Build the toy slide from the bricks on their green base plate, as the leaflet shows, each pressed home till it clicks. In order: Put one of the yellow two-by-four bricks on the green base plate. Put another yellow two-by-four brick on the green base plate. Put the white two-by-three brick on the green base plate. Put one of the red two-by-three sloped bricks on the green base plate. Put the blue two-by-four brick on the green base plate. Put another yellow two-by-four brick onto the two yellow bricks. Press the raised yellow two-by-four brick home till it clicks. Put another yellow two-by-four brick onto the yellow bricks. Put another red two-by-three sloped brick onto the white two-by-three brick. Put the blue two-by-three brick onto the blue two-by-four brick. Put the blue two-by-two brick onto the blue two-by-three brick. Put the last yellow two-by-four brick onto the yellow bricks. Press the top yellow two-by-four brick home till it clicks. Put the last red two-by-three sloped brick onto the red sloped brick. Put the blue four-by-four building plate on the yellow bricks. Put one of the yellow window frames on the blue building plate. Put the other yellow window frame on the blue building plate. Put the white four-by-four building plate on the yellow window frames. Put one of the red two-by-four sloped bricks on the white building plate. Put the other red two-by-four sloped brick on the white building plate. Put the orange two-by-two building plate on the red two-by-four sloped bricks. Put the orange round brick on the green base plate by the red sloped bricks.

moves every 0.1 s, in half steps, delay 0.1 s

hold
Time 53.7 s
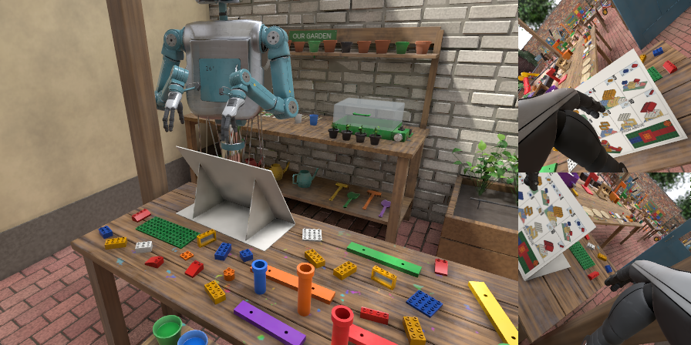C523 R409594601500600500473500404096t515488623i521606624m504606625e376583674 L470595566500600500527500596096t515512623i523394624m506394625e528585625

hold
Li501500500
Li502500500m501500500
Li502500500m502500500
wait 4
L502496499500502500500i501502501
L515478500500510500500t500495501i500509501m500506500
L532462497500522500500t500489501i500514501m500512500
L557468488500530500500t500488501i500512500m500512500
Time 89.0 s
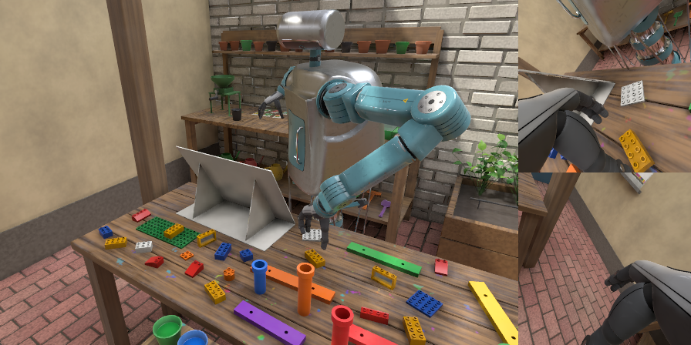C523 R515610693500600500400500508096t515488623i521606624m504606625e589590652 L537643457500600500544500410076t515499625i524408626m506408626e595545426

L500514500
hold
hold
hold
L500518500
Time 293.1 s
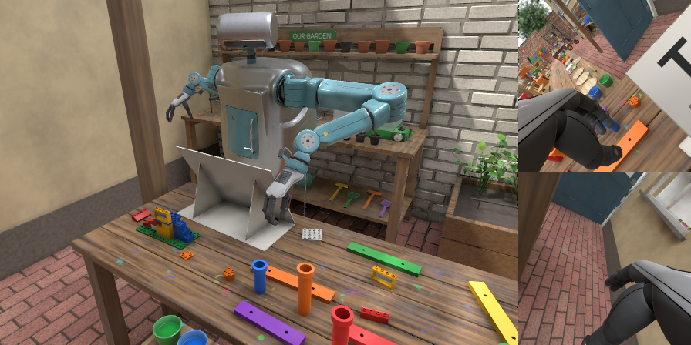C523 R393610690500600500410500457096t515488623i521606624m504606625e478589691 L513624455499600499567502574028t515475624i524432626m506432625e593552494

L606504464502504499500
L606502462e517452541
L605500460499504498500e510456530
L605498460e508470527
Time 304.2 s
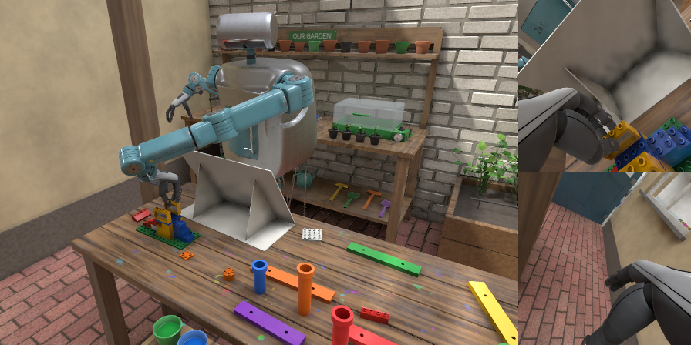C523 R393610690500600500410500457096t515488623i521606624m504606625e478589691 L423634502502600508448507415009t515465623i526441626m506441625e468569502

L499504503e485508532
L499502504i495518493m501518491e494502513
L502502499e505500488
L503502497e507498481
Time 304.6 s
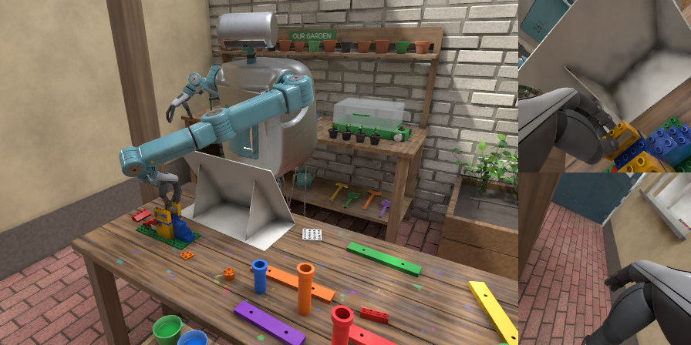C523 R393610690500600500410500457096t515488623i521606624m504606625e478589691 L423635502502600508448507415009t515465623i525441626m507440626e466570506

Li496518492m496522488e504498486
L500502500
L500506500
L500510500t505465482m497520488e490510526
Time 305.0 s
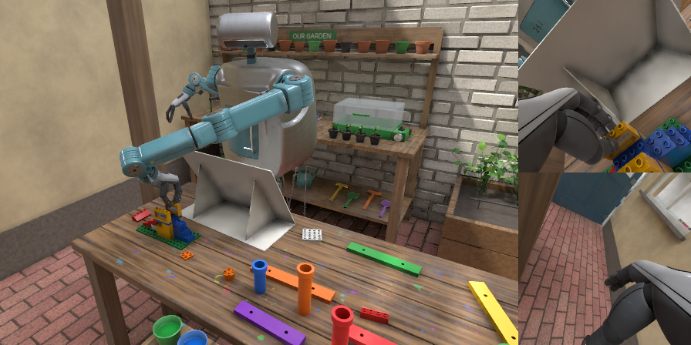C523 R393610690500600500410500457096t515488623i521606624m504606625e478589691 L423635502502600508449507415009t515465624i525442626m507441625e468570504

Le488510529
L500508500
hold
Li495517493m496521488
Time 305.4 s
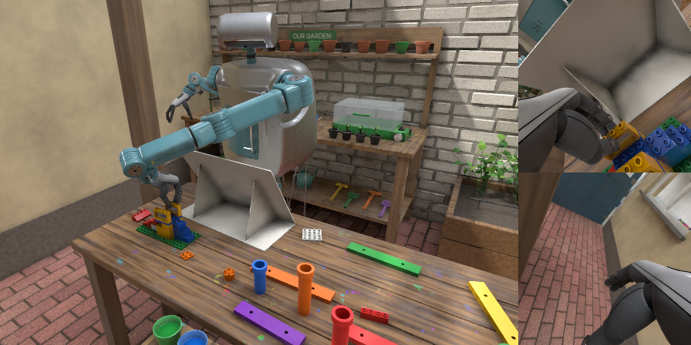C523 R393610690500600500410500457096t515488623i521606624m504606625e478589691 L423635502501600508449507415009t516465624i526442626m509441625e466571507

hold
hold
L501508502i496518492m499518490e494506514
L501510504497500499500e492508521
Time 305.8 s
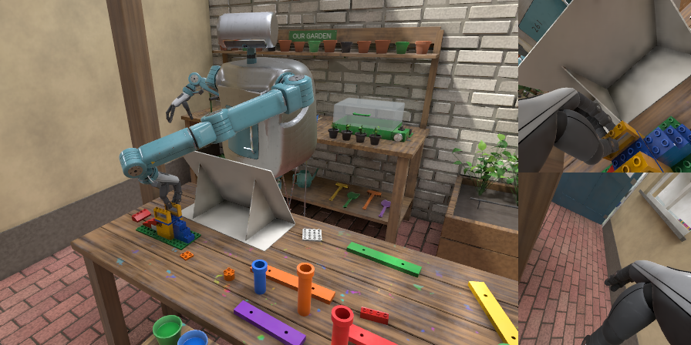C523 R393610690500600500410500457096t515488623i521606624m504606625e478589691 L423636501502600508448507415009t515465623i524442626m505441625e466571507

L501512504e499506509
Le504504492
L501510502
hold
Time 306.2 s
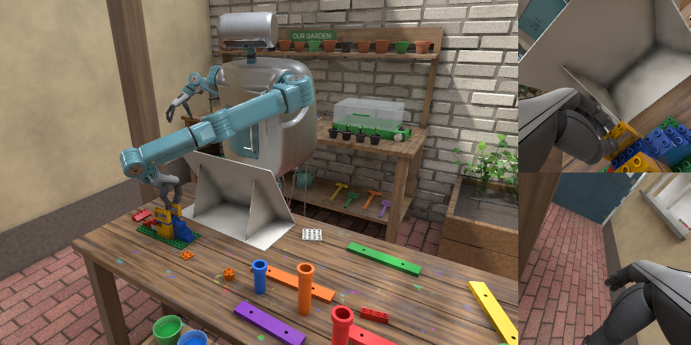C523 R393610690500600500410500457096t515488623i521606624m504606625e478589691 L423636502502600506448506415009t515465623i524442626m506441625e466571509

hold
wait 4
L501512502e505504490
L501514502e509506482
L503516501e507508489
